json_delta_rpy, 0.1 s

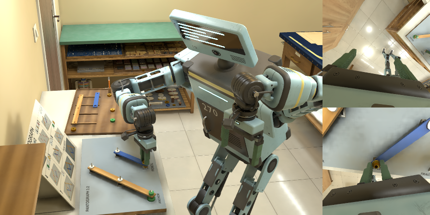R 435 -87 59, 0 0 -100, -12 -99 0, 23. L 452 418 389, 0 0 -100, 0 -100 0, 110. Base. Camera 1245 1063 1067, -54 -70 -47, -79 61 1

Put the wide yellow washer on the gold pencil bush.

{"right": {"position": {"x": 0.1, "y": 0.0, "z": -0.6}, "grip": 0.31}}
